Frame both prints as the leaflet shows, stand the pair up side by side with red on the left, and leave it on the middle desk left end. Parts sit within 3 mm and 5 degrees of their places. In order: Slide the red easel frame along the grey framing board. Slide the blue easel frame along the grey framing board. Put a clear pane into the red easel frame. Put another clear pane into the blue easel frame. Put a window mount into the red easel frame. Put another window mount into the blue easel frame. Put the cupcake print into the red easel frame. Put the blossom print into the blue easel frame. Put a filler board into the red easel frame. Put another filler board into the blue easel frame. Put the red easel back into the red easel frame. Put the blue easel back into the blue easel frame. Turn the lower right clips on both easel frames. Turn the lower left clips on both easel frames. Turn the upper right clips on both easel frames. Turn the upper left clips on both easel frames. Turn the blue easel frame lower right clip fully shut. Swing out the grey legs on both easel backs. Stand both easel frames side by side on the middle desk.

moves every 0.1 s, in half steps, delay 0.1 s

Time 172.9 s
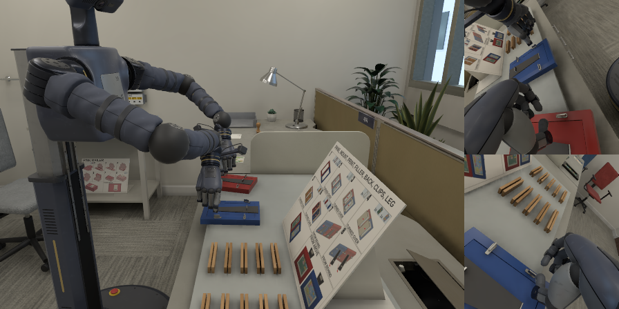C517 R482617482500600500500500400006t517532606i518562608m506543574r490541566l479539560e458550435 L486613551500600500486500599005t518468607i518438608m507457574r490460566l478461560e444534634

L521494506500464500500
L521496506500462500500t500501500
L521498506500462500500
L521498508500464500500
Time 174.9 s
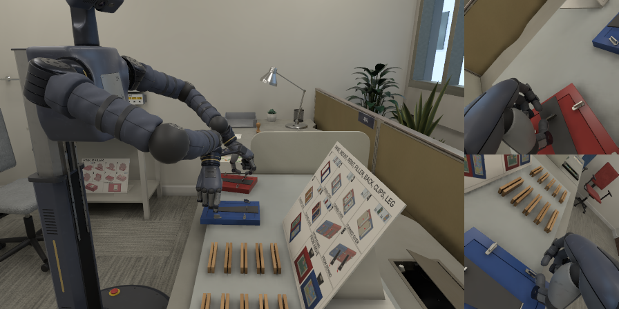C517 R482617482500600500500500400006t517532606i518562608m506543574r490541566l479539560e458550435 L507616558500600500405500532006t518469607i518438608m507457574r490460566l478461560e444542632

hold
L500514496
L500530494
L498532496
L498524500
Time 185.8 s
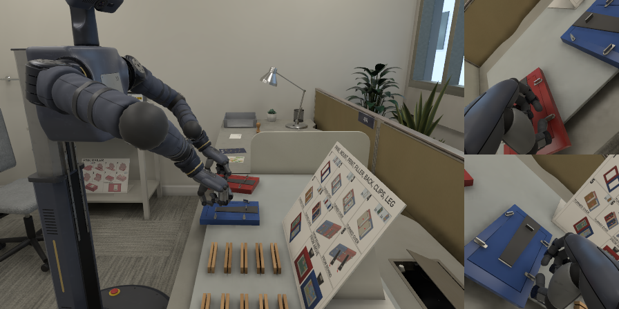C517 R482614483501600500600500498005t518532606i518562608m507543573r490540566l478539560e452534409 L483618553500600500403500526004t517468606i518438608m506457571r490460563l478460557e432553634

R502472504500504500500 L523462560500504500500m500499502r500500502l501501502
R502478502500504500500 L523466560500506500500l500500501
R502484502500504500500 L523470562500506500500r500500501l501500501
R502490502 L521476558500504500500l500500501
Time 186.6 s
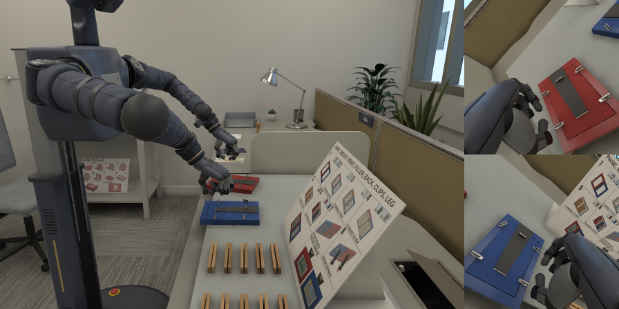C517 R483606484501600500600499493005t518532606i518562608m507543574r490540566l479539560e453530409 L491606576500600500405500532006t518468606i518438608m506456574r490460566l478461560e422531645

hold
R500502502
R509504509500488500500
R518506519500476500500
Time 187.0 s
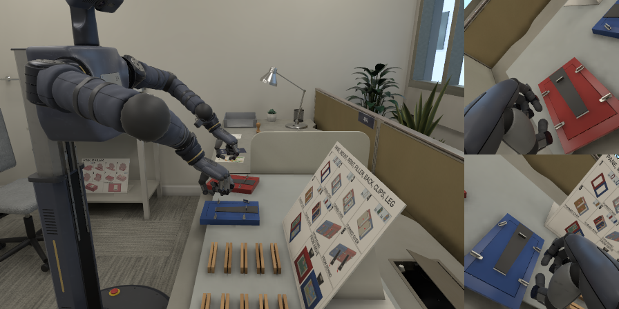C517 R483606484501600500600499493005t518532606i518562608m507543574r490540566l479539560e453530409 L491607576500600500405500532006t518468606i518438608m506456574r490460566l478461560e422531645

R524506522500468500500e509480509
R526506526500464500500e509482509
R526506528500462500500e507488507
R526508528500462500500e509486511
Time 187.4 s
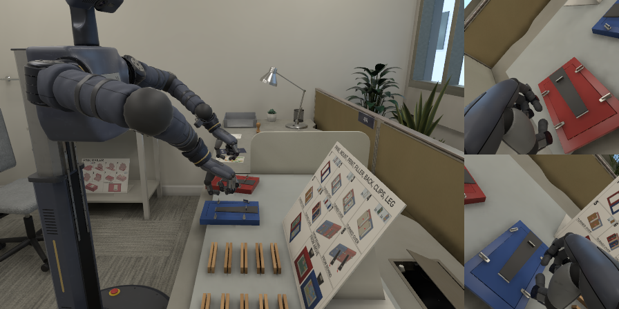C517 R488608488500600500599500514005t518532606i518562608m507543574r490540566l479539560e454528410 L491607576500600500405500532006t518468606i518438608m506456574r490460566l478461560e422531645

R528508526500464500500e511484515
R526510526500464502500
R526510528500462502500
R526508528500462500500
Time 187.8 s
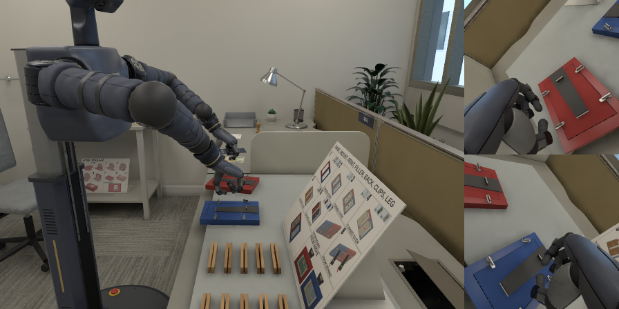C517 R493610494499600500591501541005t518532606i518562608m507543574r490540566l479539560e456525413 L491607576500600500405500532006t518468606i518438608m506456574r490460566l478461560e422531645

R526508526502464500500
R526508526502464500500
R526510526500464500500
R526512526500462500500
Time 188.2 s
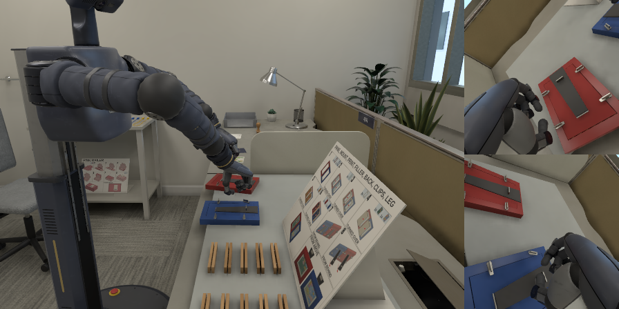C517 R499612500499600500577501564005t518532606i518562608m507543574r490540566l479539560e460521419 L491607576500600500405500532006t518468606i518438608m506456574r490460566l478461560e422531645

R524514526500464500500e523464560
R522514526500466500500e524460578
R524516526502476500500e518470575
R526516524502488498500e508530523
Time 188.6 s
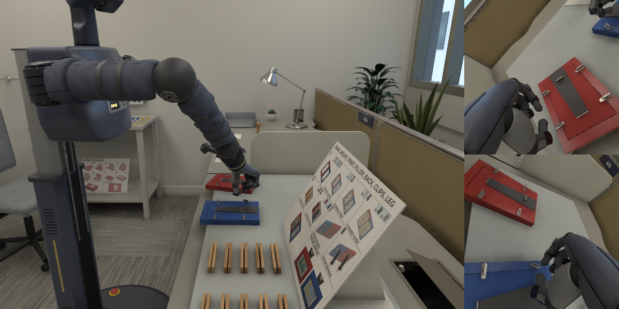C517 R504615506499600499557501582005t518532606i518562608m507543574r490540566l479539560e465513433 L491607576500600500405500532006t518468606i518438608m506456574r490460566l478461560e422531645

R515514513500494500500e496552480
R506508500500498500500e497534484
Re497510492
hold
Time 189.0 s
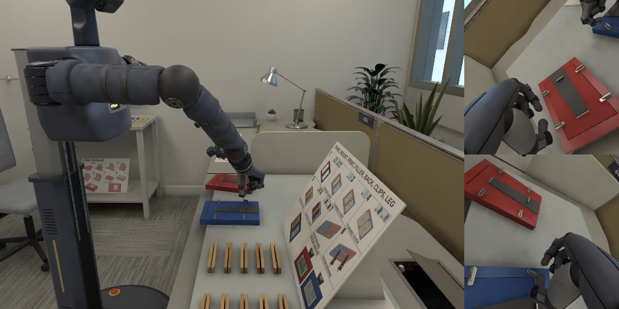C517 R508617509499600500552501585005t518532606i518562608m507543574r490540566l479539560e466518435 L491607575500600500405500532006t518468606i518438608m506456574r490460566l478461560e422531645

hold
R498512502e500516500 L500500500
R496526502t500504500i501496500e498534496
R496528502t500505500e495540492
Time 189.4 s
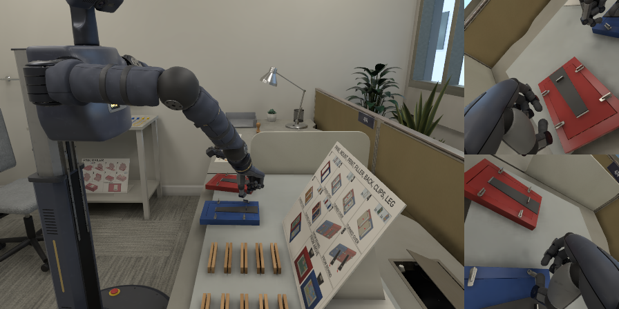C517 R508618510500600500552500585005t518532606i518562608m507543574r490540566l479539560e465520435 L491607576500600500405500532006t518468606i518438608m506456574r490460566l478461560e422531645

R498520500i501495500e495532492
R498510500i500495500
Ri500495500
Ri500495500
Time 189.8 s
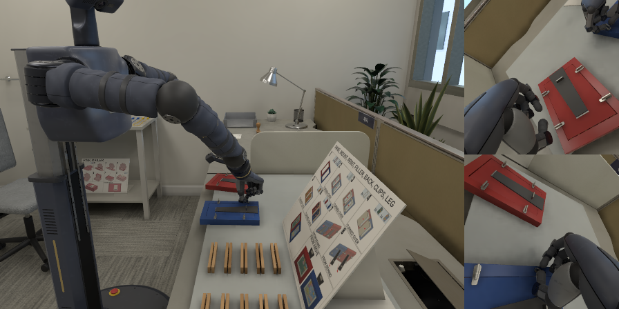C517 R507623510500600500552500585000t518537606i519557608m507543574r490540566l479539560e465526433 L491607575500600500405500532006t518468606i518438608m506456574r490460566l478461560e422532645

Rt500502500i501496500
Ri500499500
R500500500t500504500i500501500
R500502500t500504500
R500512500t500506496i501492496m500500499r500500499l500500499
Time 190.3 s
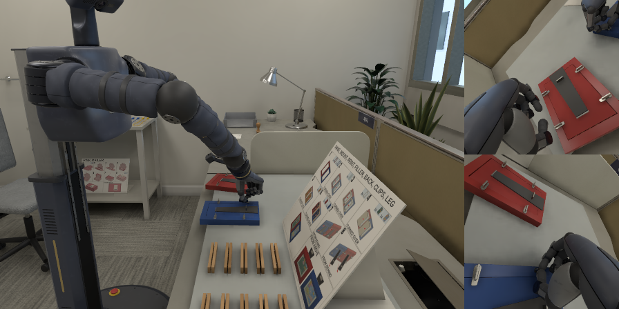C517 R507623510500600500552500585000t518539606i519554608m507543574r490540566l479539560e465526433 L491607576500600500405500532006t518468606i518438608m506456574r490460566l478461560e422532645

R500522500t500502498i501495498m500500498r500500498l500500498e496526498
R498520500500512500500e493534493
R496518498498526502500t501504498i501496498m500500498r500500498l500500498e486540481
R494516497498542502500t501505498
